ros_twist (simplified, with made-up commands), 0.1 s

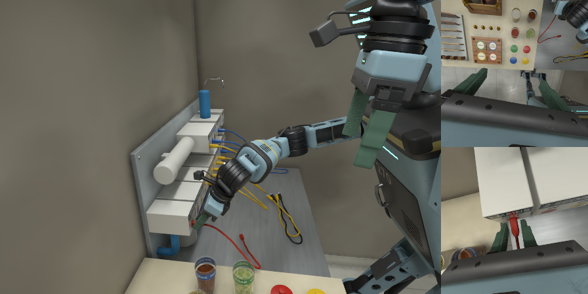R 671 85 188, 55 0 -83, 0 -100 0, 26. L 355 331 561, 13 -2 -99, -17 -99 0, 110. Base. Camera 496 688 693, 15 -91 -38, -99 -15 -3

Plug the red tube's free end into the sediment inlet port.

right_twist: {linear: {x: -0.061, y: -0.004, z: 0.075}, angular: {x: 0.00, y: 0.00, z: 0.00}}
right_gripper: {position: 0.026}
left_twist: {linear: {x: 0.000, y: 0.000, z: 0.000}, angular: {x: 0.00, y: 0.00, z: 0.00}}
left_gripper: {position: 0.110}
cmd_vel: {linear: {x: 0.000, y: 0.000}, angular: {z: 0.00}}
